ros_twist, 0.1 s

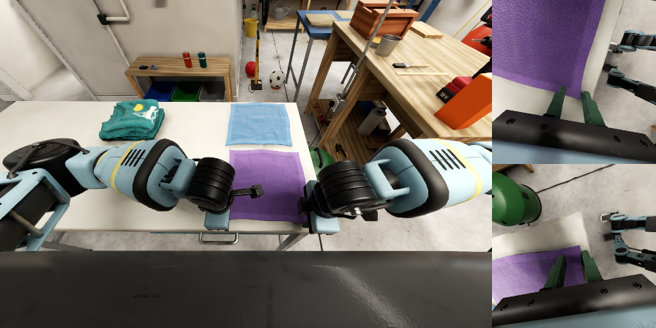R 325 -166 848, 7 0 -100, -100 5 -7, 31. L 335 60 847, 8 0 -100, -100 4 -8, 32. Base. Head 0 55. Camera 185 0 1303, 57 0 -82, 0 -100 0

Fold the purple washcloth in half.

right_twist: {linear: {x: 0.007, y: 0.000, z: -0.033}, angular: {x: 0.00, y: 0.00, z: 0.00}}
right_gripper: {position: 0.031}
left_twist: {linear: {x: -0.004, y: 0.008, z: -0.034}, angular: {x: 0.00, y: 0.00, z: 0.00}}
left_gripper: {position: 0.032}
cmd_vel: {linear: {x: 0.000, y: 0.000}, angular: {z: 0.00}}
head: {pan: 0.00, tilt: 0.00}
